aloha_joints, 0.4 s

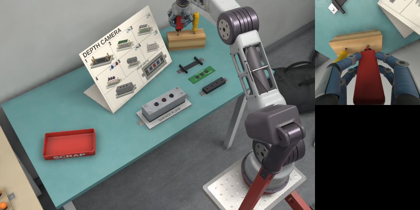R joints 12 48 59 -8 55 -65, 1074 -194 159, 28 -17 -94, 56 83 1, 31, tips 19 -22 146, 18 26 146, -18 30 146, -18 -21 146. Torso joints 333. Camera 92 653 1150, 50 -36 -79, -59 -81 0
[0.214, 0.838, 1.027, -0.133, 0.964, -1.129, 0.25, 0.019, -0.022, 0.146, 0.018, 0.026, 0.146, -0.018, 0.030, 0.146, -0.018, -0.021, 0.146, 0.333]

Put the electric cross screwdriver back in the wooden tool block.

[0.214, 0.841, 1.028, -0.132, 0.962, -1.129, 0.14, 0.019, -0.018, 0.145, 0.018, 0.020, 0.145, -0.018, 0.024, 0.145, -0.018, -0.015, 0.145, 0.333]
